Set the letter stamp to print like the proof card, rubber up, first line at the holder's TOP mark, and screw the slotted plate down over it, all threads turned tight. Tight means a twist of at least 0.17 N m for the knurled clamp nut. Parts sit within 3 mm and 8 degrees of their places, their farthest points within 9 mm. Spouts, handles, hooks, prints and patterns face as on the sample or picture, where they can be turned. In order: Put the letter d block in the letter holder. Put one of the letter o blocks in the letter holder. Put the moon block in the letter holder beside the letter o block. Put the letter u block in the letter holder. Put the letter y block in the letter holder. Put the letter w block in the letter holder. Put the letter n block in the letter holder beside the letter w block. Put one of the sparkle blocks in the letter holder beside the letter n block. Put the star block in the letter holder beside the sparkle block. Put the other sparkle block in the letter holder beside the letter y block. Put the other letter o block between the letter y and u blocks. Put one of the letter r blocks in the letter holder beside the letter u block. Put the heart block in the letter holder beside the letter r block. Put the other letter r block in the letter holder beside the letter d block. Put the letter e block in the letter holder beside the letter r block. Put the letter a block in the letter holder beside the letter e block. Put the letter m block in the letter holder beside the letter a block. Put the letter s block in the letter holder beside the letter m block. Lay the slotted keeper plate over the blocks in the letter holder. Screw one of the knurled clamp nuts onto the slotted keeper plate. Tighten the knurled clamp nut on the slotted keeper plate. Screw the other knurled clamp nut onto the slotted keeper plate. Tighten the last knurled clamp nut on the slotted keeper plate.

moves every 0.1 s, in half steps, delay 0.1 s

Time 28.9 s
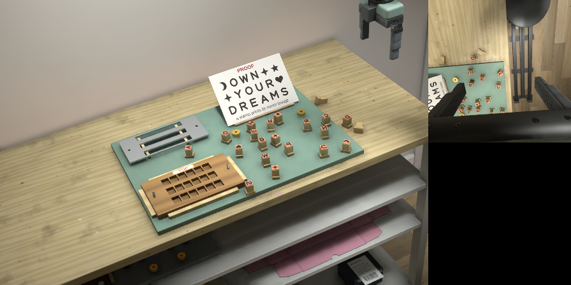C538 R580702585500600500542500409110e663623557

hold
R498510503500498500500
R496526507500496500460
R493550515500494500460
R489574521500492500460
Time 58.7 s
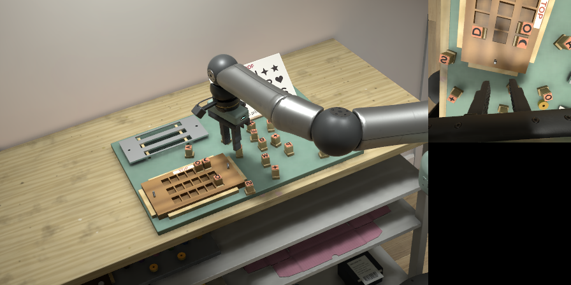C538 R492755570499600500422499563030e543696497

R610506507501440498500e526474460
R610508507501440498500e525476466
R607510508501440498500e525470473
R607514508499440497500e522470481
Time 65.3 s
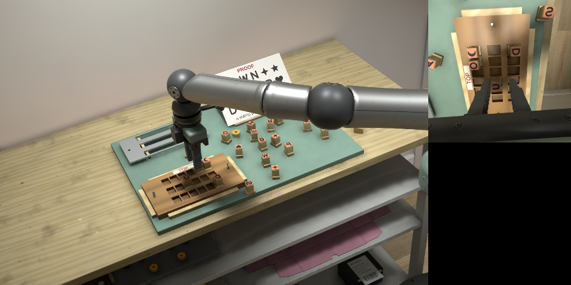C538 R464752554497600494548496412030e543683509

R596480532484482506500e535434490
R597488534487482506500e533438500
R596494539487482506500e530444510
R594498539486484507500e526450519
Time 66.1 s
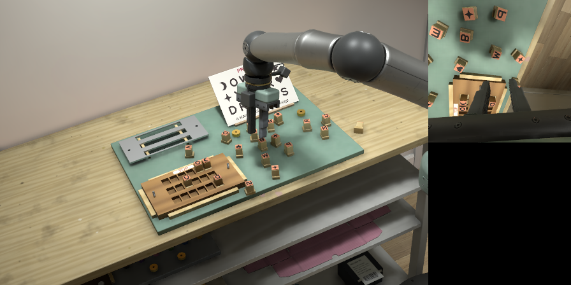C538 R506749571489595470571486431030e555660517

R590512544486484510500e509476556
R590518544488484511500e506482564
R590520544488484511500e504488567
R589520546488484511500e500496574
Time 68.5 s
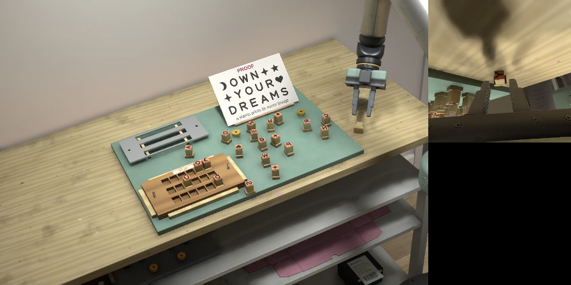C538 R575772609477573436594500467030e588656595

R494522480e503504507
R495514485e501504506
R497508493500500500470e501502503
hold
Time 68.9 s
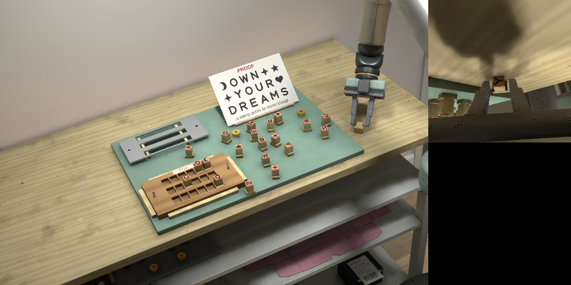C538 R574776606477573435594500467024e588657596

R498502499
hold
R498496499
R498480499e519482493
R497458498502502497500e535464482
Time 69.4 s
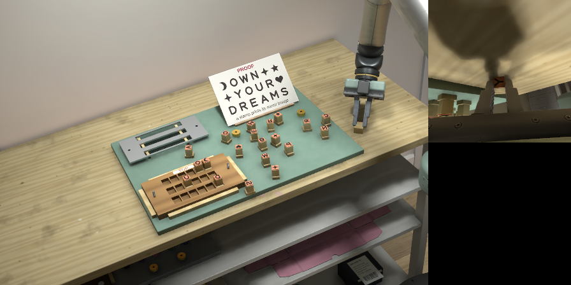C538 R573775605477573435594500467017e590655595

R487434494507504485500e533442452
R470424488516506472500e511432421
R449436479526512460500
R435454472533516452500
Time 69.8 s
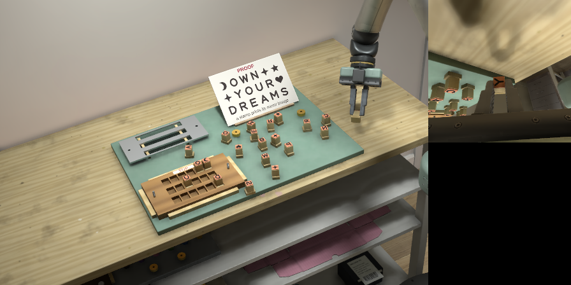C538 R567760603489584446591487460017e593642579

R424472467537518450500
R419484467540520450500
R416494467542520451500
R417500465544520455500
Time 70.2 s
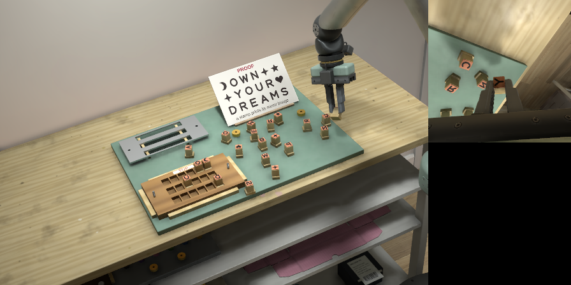C538 R552756596514594470578471444017e581639559

R417504465546520458500
R417506465548520460500
R417508465549520461500
R421510468552520464500e407582416
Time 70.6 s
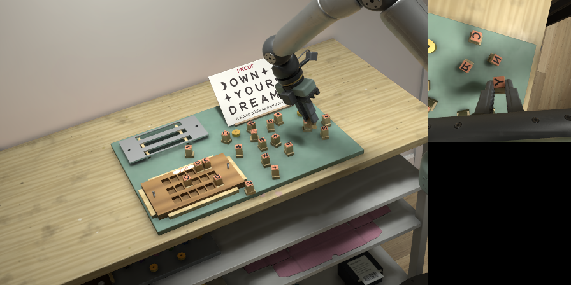C538 R531757587545589503556475421017e562649542

R432508472553518466500
R446506477551516469500
R464502486541512477500
R479500491528506482500
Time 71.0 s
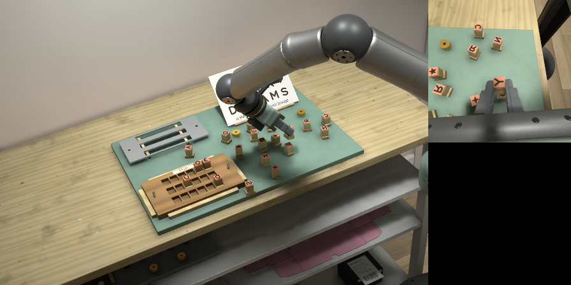C538 R520758582563573526544494410017e547668527

R492500497513502492500
R498502499
hold
R500500500500500500500
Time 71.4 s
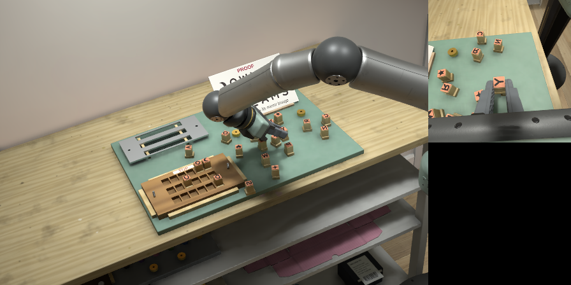C538 R518758582568567531542500409017e545671526

B501500500
B508500500
B521500500
B535500499
B547500499
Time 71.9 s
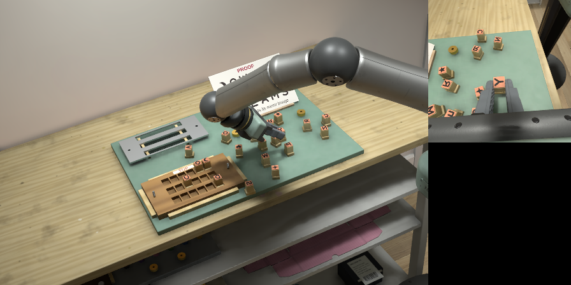C538 R513758579568567531542500409017e538671522

B555500499
B559500499
B561500499
B560500499
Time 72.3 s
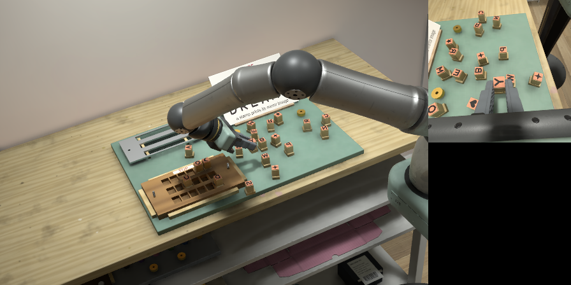C538 R487758568568567531541500409017e514671512

B556500499
B548500499
R502500501 B538500499
B526500499
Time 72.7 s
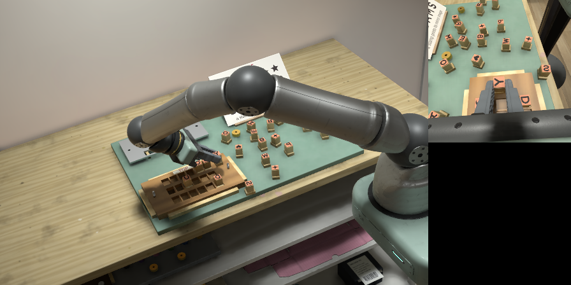C538 R469758560568567531541500409017e494671503

B513500499
hold
hold
hold
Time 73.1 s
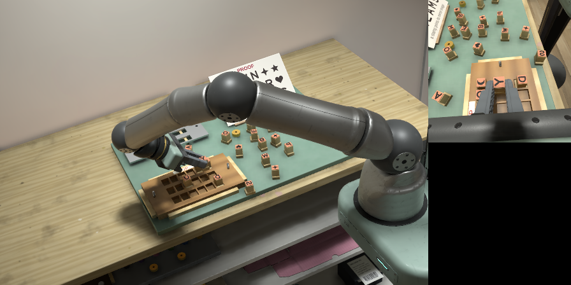C538 R465758558568567530541500409017e491671502

hold
hold
R494520494
R490538489
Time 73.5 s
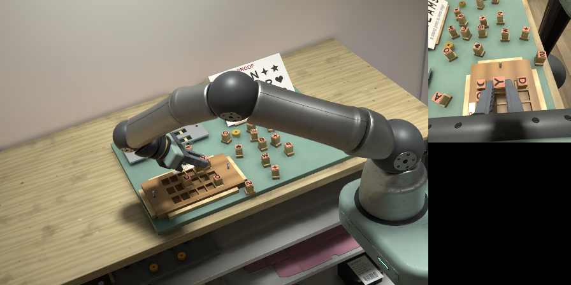C538 R464761557568567530541500409017e491673502

R493536493
R497524498
R500522500
R500522500
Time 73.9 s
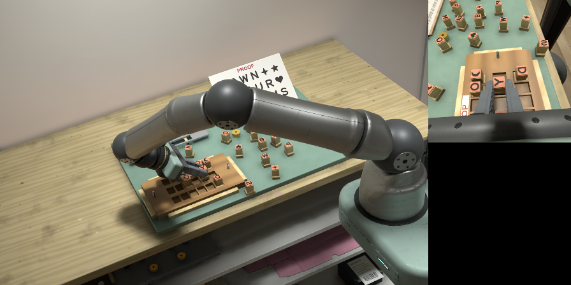C538 R463766557568567530541500409017e489677502

R500514500
R500506500500500500510
R500502500500500500509
R500498500
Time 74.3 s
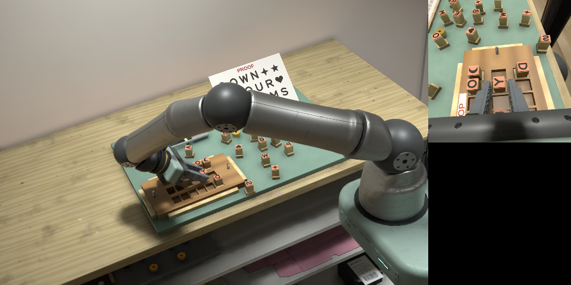C538 R463768557568567530541500409026e488678502

R500482500
R506468502499500502500
R526462507496502509500
R547464516495502518504
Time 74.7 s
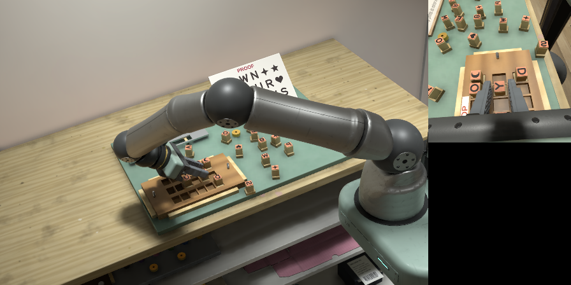C538 R466763557566569529541500409026e491671502

R567478522492504531500
R577496524489506538500
R584504526485506541500
R584506526485506541500
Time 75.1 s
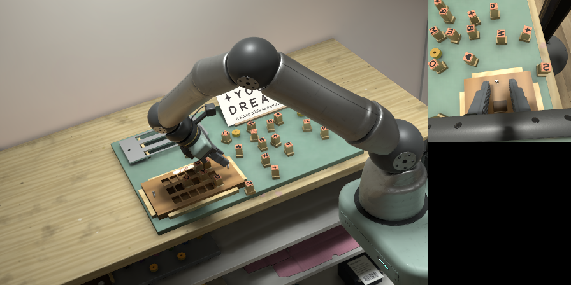C538 R482761563546586521537503407030e507651507

R582508525485508541500
R577508524485508541500
R567508522485508541500
R554506516484508540500
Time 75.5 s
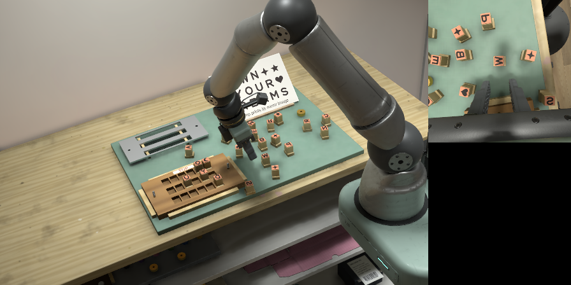C538 R500763569514599506529502404030e526636519

R536504511486506532500
R523502508492504523500
hold
hold
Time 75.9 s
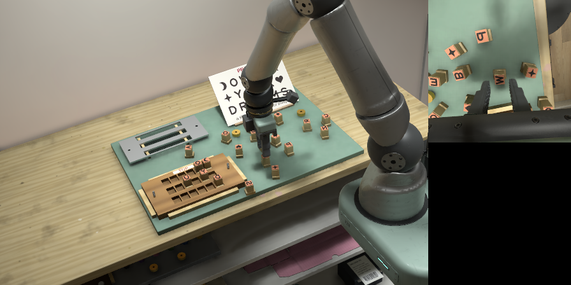C538 R504763570500600501527501404030e537632526

R498500499
hold
R500502500
R500514500497502501500
R502526501
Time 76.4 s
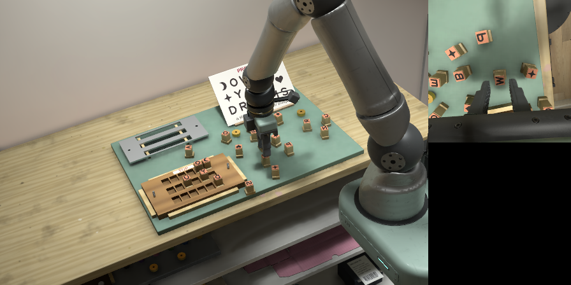C538 R504764570500600500527500404030e536633527

R502532501
R501530498
R501522498
R500512500
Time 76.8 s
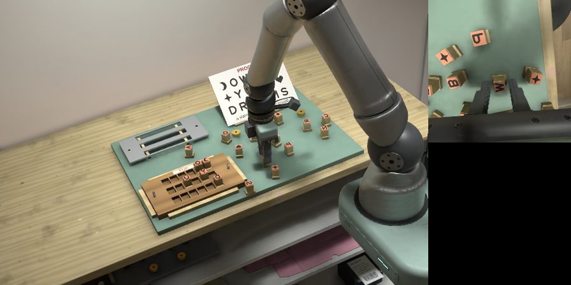C538 R505770570500600499526499403030e532635530

hold
hold
R500500500500500500470
hold
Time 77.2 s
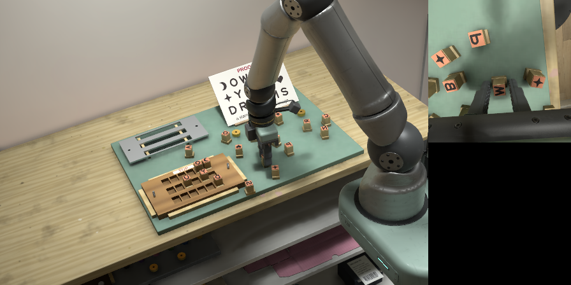C538 R505771570500600499526500403018e531636530

hold
hold
R500496500
R500480500
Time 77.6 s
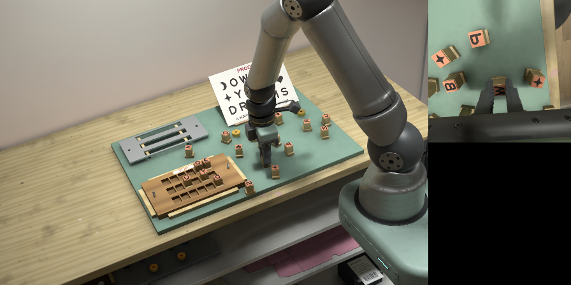C538 R505771570500600499526499403017e531635530

R494464498
R471446498500498500500
R447438494500496500500e511488464
R424452491500492500500
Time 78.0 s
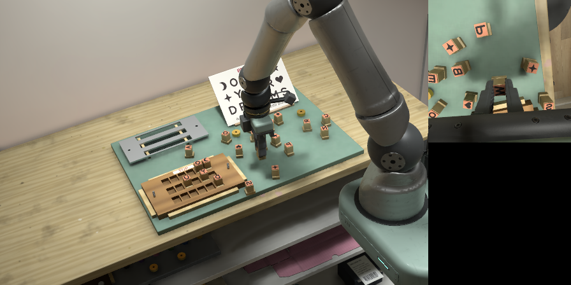C538 R498760569500600499527500404017e536632524

R407474489500490500500
R399490490500490500500
R399498487500490500500
R399506487500488500500
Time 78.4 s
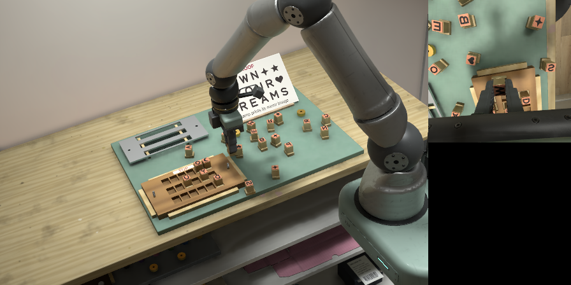C538 R474756566501600500536499407017e526636522

R402510489501490503500
R414510489501492503500
R429508492500494500500
R449506493500496500500
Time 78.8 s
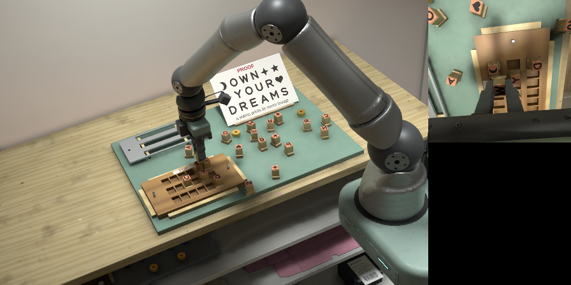C538 R458758564500600500541499409017e515644522

R469504496
R484502499
R496502499
hold
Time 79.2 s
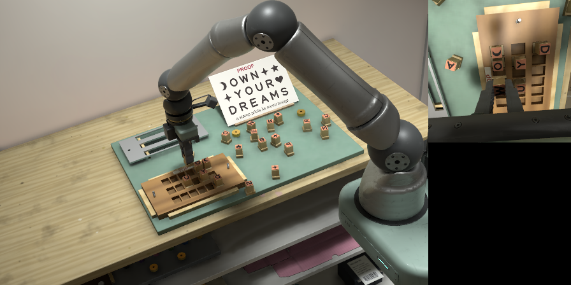C538 R454759563500600500542500409017e513646522

hold
R499514502
R501530503
R502534501
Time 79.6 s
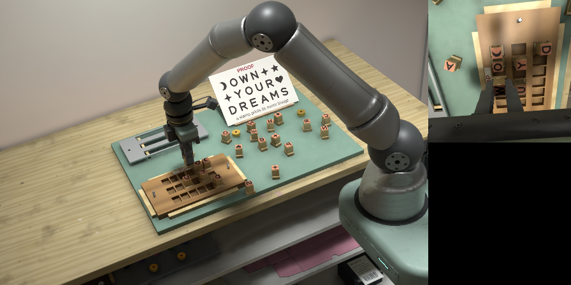C538 R454762564500600500542500409017e512647522

R501532498
R498528499
R500524500
R502514501
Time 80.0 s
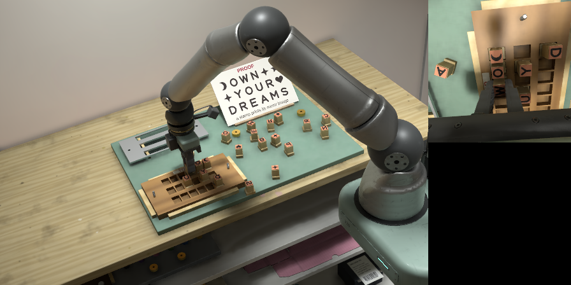C538 R454768563500600500542500409017e509650524

R500506500500500500510
R500502500500500500509
hold
hold
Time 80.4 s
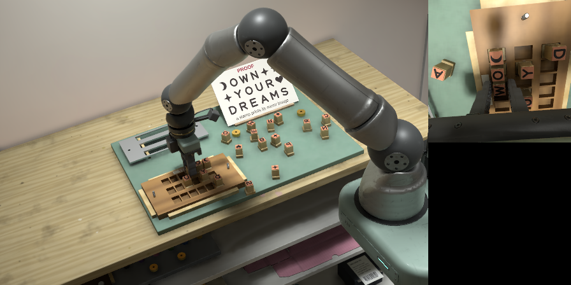C538 R454769563500600500542500409026e509650524

R500496500
R500478500
R508458503
R542460513500502500500e536468492
R579474525500506500504e548462500
